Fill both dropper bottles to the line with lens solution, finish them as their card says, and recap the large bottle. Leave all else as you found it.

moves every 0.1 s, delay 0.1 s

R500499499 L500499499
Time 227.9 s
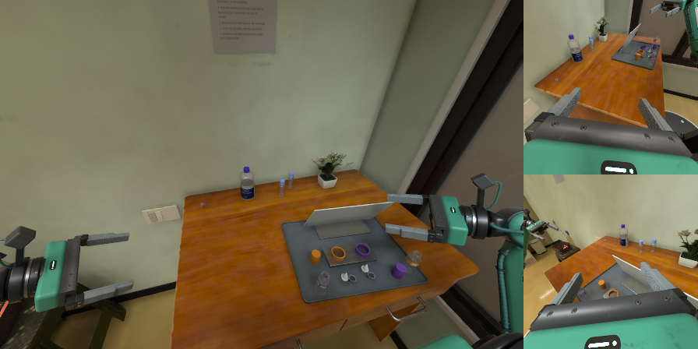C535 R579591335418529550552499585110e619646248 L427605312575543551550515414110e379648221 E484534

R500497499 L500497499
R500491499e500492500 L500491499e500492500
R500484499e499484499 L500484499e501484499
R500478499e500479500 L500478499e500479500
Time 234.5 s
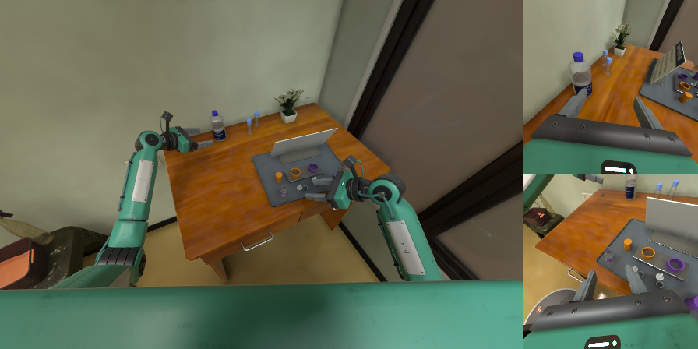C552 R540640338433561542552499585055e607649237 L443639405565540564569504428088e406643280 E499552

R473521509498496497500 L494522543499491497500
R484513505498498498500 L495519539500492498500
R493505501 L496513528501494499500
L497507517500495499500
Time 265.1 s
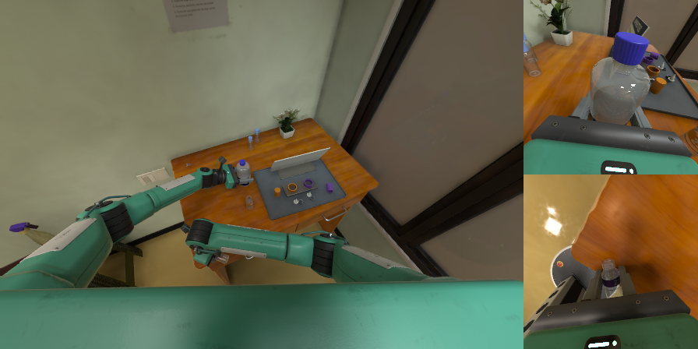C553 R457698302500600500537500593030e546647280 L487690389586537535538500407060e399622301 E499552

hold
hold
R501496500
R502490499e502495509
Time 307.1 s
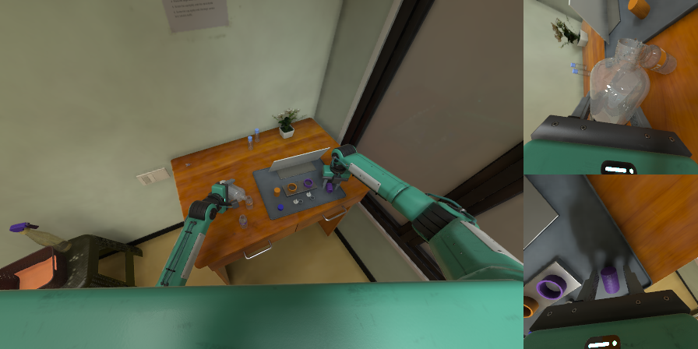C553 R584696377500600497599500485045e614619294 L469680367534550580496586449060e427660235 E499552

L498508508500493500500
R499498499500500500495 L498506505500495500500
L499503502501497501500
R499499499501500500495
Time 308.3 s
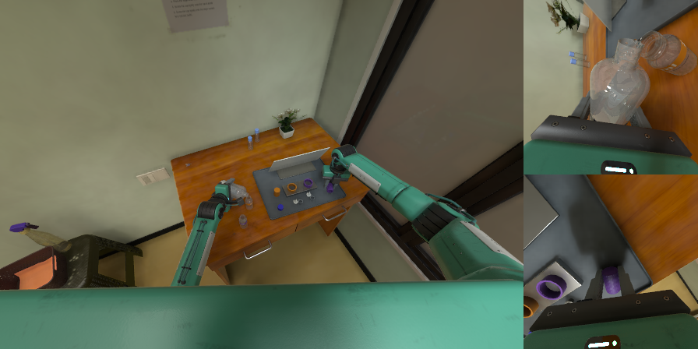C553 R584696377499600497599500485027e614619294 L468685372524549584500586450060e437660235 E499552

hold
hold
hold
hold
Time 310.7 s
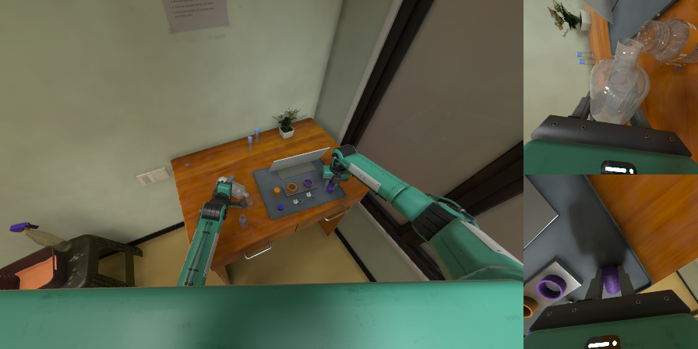C553 R584696377499600497599500485027e614619294 L467681373516543589485590459060e441660234 E499552

L499500499501500502500
hold
hold
hold
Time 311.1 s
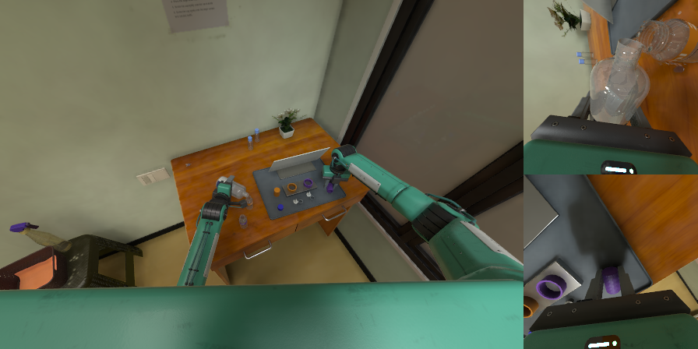C553 R584696377499600497599500485027e614619294 L467681373516543589484590460060e442660234 E499552

hold
hold
hold
hold
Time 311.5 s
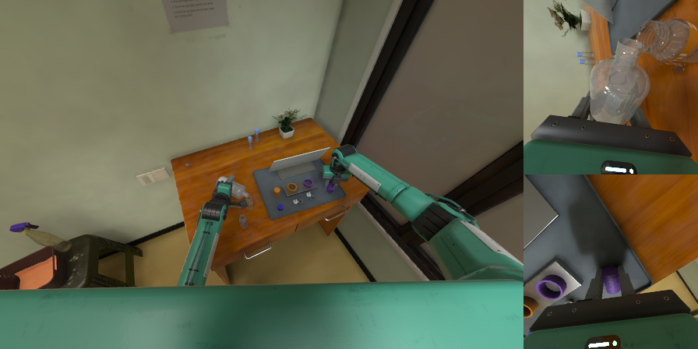C553 R584696377499600497599500485027e614619294 L467681373516543589484590460060e442660234 E499552

L499500499501500502500
hold
hold
hold
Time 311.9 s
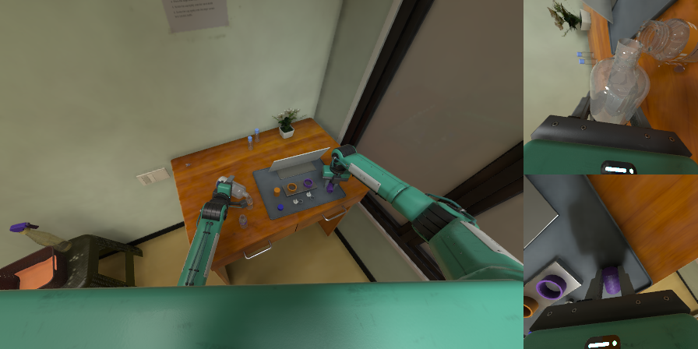C553 R584696377499600497599500485027e614619294 L467681373516542589484590460060e442660234 E499552

hold
hold
hold
L498500499501500502500
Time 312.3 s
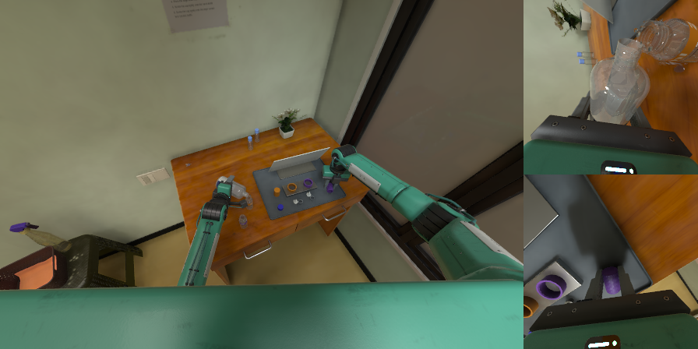C553 R584696377499600497599500485027e614619294 L467681373516542589484590460060e442660234 E499552

hold
hold
L499501499
hold
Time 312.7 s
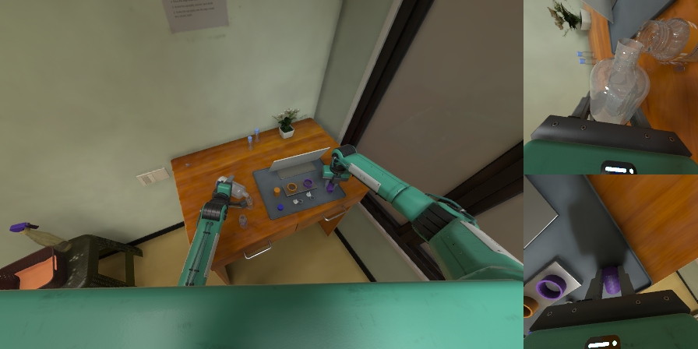C553 R584696377499600497599500485027e614619294 L467681373515542589483590460060e442660234 E499552

hold
hold
hold
hold
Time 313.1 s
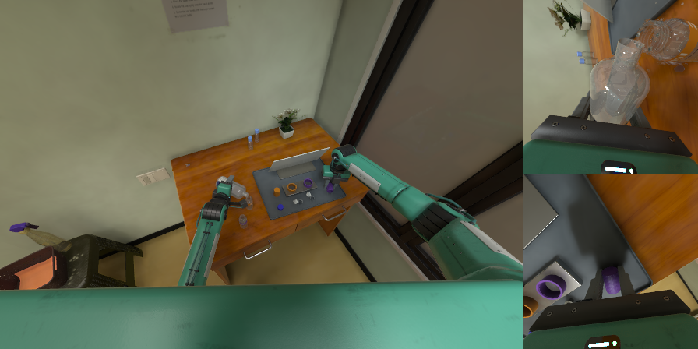C553 R584697377499600497599500485027e614619294 L467681373515542589483590460060e442660234 E499552

hold
hold
hold
hold
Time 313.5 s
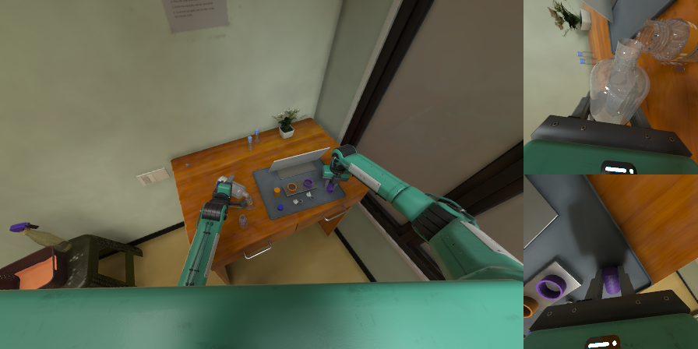C553 R584697377499600497599500485027e614619294 L467681373515542589483590460060e442660234 E499552

hold
hold
hold
hold
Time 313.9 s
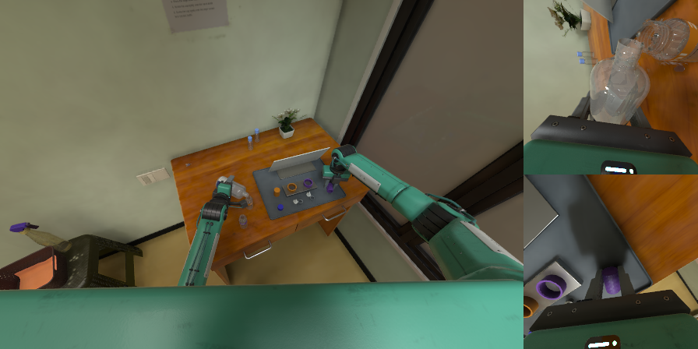C553 R584696377499600497599500485027e614619294 L467681373515542589483590460060e442660234 E499552

hold
L498500499501500502500
hold
L499500499501500502500
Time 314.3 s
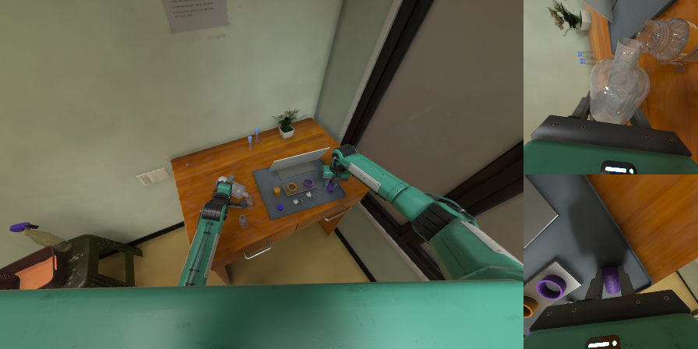C553 R584696377499600497599500485027e614619294 L467681373515542589483590460060e442660234 E499552

hold
hold
hold
hold
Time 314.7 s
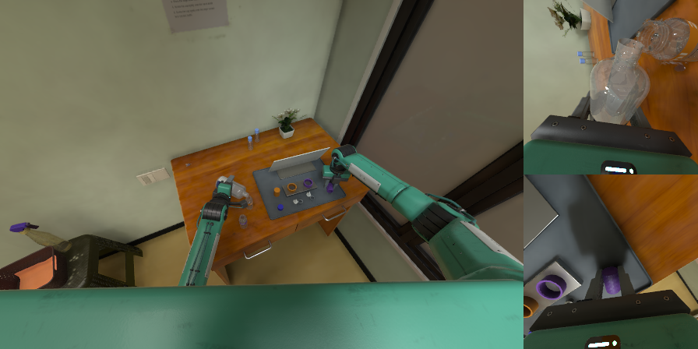C553 R584696377499600497599500485027e614619294 L467681373515542590483590461060e443660234 E499552

hold
hold
hold
hold
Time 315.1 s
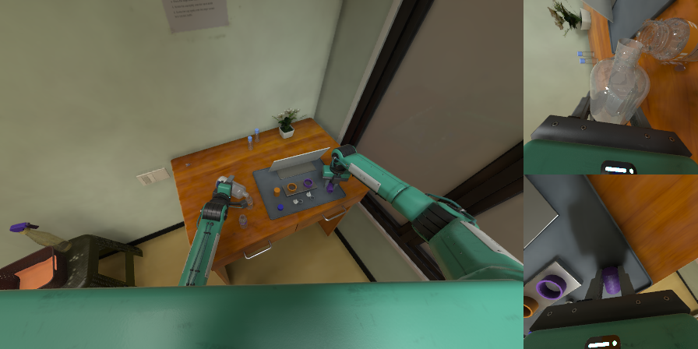C553 R584696377499600497599500485027e614619294 L467681373515542590483590461060e443660234 E499552

hold
hold
hold
L498501499
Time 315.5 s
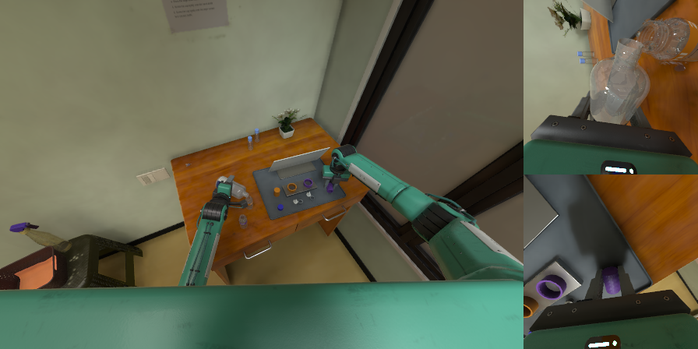C553 R584696377499600497599500485027e614619294 L467681373515542590483590461060e443660234 E499552

hold
hold
hold
hold
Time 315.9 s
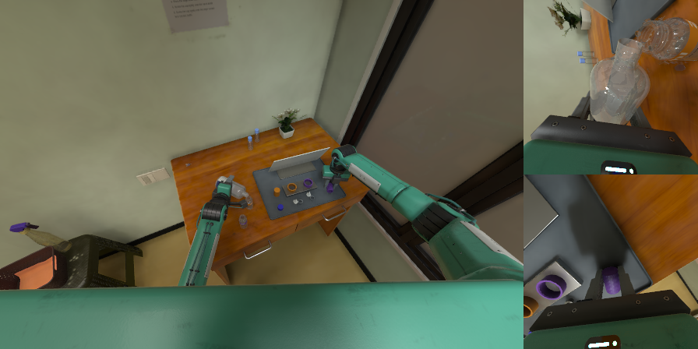C553 R584696377499600497599500485027e614619294 L467681373515542590483590461060e442660234 E499552

hold
L499500499501501502500
hold
hold
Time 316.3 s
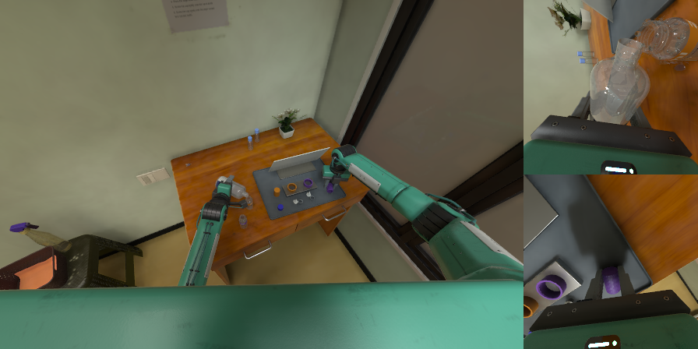C553 R584697377499600497599500485027e614619294 L467680373515542590482590461060e442660234 E499552

hold
hold
hold
hold
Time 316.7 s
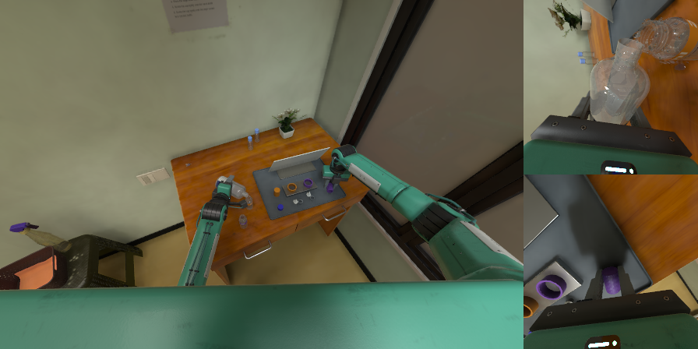C553 R584696377499600497599500485027e614619294 L467680373515542590482590461060e442660234 E499552

L499501499501500502500
L499500499
hold
hold
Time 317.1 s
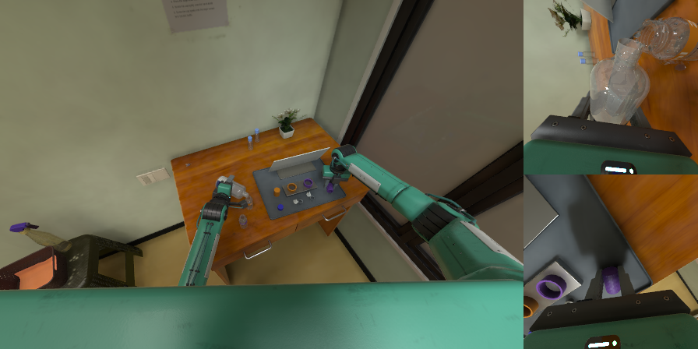C553 R584696377499600497599500485027e614619294 L467680373514542590482590461060e443660234 E499552

hold
L499501499
hold
hold
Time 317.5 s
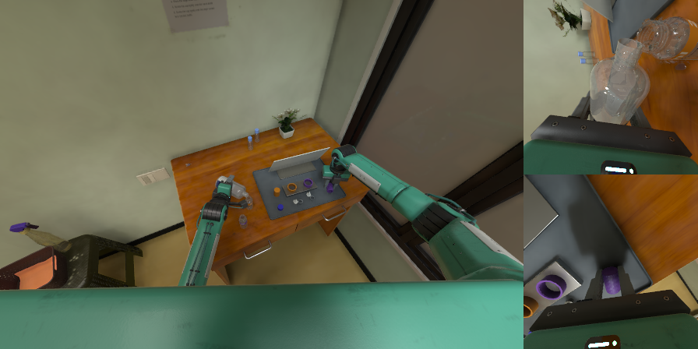C553 R584696377499600497599500485027e614619294 L467680373514541590482590461060e443660234 E499552

hold
hold
hold
hold
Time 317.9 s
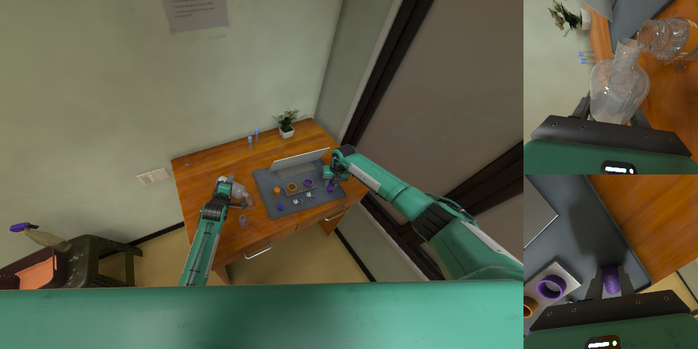C553 R584696377499600497599500485027e614619294 L467680373514541590482590461060e443660234 E499552

hold
hold
hold
hold
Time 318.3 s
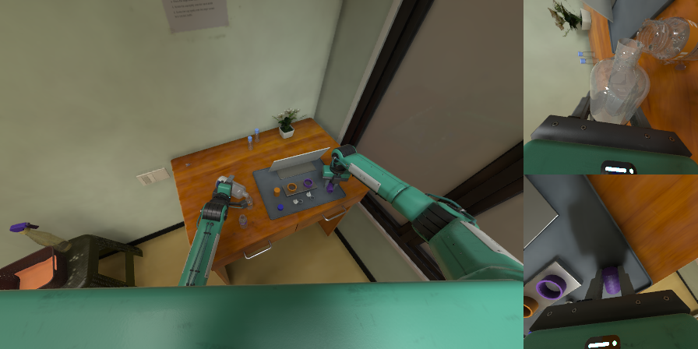C553 R584696377499600497599500485027e614619294 L467680373514541590482590461060e443660234 E499552

hold
hold
hold
L499501500
